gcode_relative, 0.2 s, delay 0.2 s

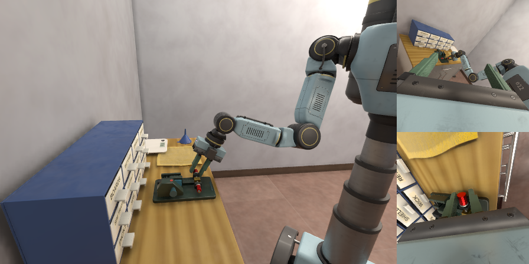R 432 -522 848, 37 -30 -88, -63 62 -47, 27. L 494 112 1247, -4 -100 -7, -92 1 39, 110. Camera 929 -132 1226, -75 -58 -33, -61 79 1

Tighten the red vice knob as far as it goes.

T1 G91 G1 X1.4 Y-0.3 Z0.7 A10.1 B10.0 C1.1 S27.0
